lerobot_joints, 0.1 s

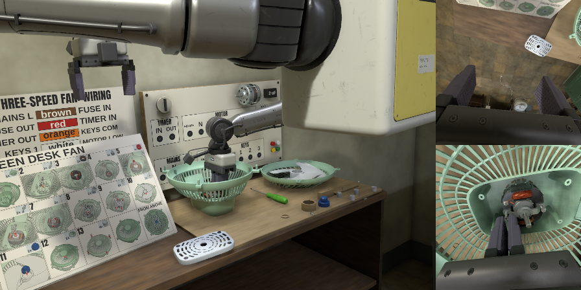R joints 63 22 -87 85 -114 78 -22, 525 -59 87, 2 5 -100, 100 -6 1, 5. L joints 103 66 -90 123 101 -97 58, 416 306 402, 0 0 -100, 0 -100 0, 94. Torso joints 430. Base. Camera -314 591 431, 77 -60 -20, -62 -78 -6
{"right_j1.pos": 63.0, "right_j2.pos": 21.7, "right_j3.pos": -87.5, "right_j4.pos": 85.1, "right_j5.pos": -114.2, "right_j6.pos": 77.6, "right_j7.pos": -21.9, "right_grip.pos": 6, "left_j1.pos": 103.0, "left_j2.pos": 65.6, "left_j3.pos": -90.0, "left_j4.pos": 122.8, "left_j5.pos": 101.1, "left_j6.pos": -97.1, "left_j7.pos": 57.9, "left_grip.pos": 100, "t1.pos": 430.1, "forward.pos": 0.0, "left.pos": 0.0, "turn_left.pos": 0.0}

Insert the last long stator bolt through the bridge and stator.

{"right_j1.pos": 62.8, "right_j2.pos": 21.7, "right_j3.pos": -87.6, "right_j4.pos": 85.0, "right_j5.pos": -114.4, "right_j6.pos": 77.4, "right_j7.pos": -21.9, "right_grip.pos": 0, "left_j1.pos": 103.0, "left_j2.pos": 65.6, "left_j3.pos": -90.0, "left_j4.pos": 122.8, "left_j5.pos": 101.1, "left_j6.pos": -97.1, "left_j7.pos": 57.9, "left_grip.pos": 100, "t1.pos": 430.2, "forward.pos": 0.0, "left.pos": 0.0, "turn_left.pos": 0.0}
